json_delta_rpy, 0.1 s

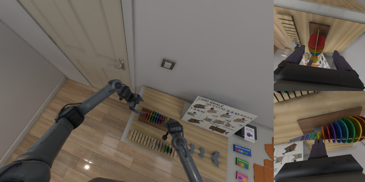R 343 -215 184, 25 -7 -97, 26 97 0, 3. L 440 18 219, -14 -51 -85, 97 -26 -1, 94. Base. Camera 218 8 1041, 39 5 -92, 13 -99 0

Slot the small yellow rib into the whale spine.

{"right": {"position": {"x": 0.1, "y": 0.1, "z": -5.9}, "grip": 0.00}}
